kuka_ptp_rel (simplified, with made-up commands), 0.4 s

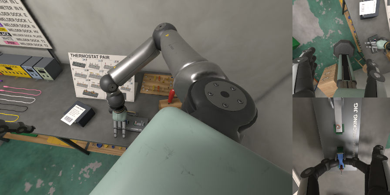R joints 90 47 -117 121 -67 -14 39, 402 -227 28, 1 -1 -100, -52 85 -1, 7, tips 0 -14 129, 23 89 140, 0 11 131, -23 91 139. L joints 146 28 -110 120 -71 46 -89, 398 102 403, 0 0 -100, 0 -100 0, 126, tips 0 76 145, 23 -74 147, 0 -74 147, -23 -74 147. Torso joints 774. Base. Head -52 52. Camera 101 -60 673, 38 -48 -79, -79 -62 0

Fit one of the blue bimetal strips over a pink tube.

R: PTP_REL {A1 -0.62, A2 -0.22, A3 -0.15, A4 -0.61, A5 0.50, A6 -0.41, A7 -0.45}
R: GRIP(0.0)
